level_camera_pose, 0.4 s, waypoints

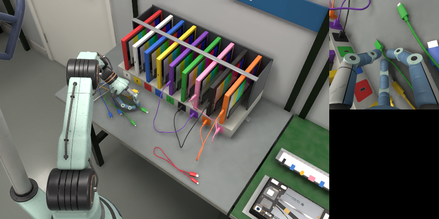R -140 1177 950, 64 69 -35, -60 73 33, 13, tips 0 -14 147, 13 7 146, -12 7 146. Base. Camera 1205, -1 79 62, 100 1 0
R465794488564569465440573533013t500500500i500500500m500500500 B500500500

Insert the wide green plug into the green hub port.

R469794485548584475426555539005t500502500i498499500m501499500
